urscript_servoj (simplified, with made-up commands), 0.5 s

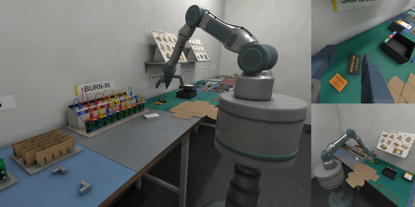R joints 19 51 99 -121 31 -28, 686 -336 934, 48 -63 -61, -82 -57 -6, 67. Torso joints 244. Base. Camera -16 880 1177, 53 -80 -27, -83 -55 0
servoj([0.3236, 0.8927, 1.7281, -2.1179, 0.5440, -0.4830])
rq_move(65)
set_torso([0.244])
set_base([0.000, 0.000, 0.0000])

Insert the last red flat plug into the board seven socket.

servoj([0.3733, 1.0728, 1.5705, -2.2485, 0.5342, -0.5224])
set_base([0.000, 0.000, -0.0001])
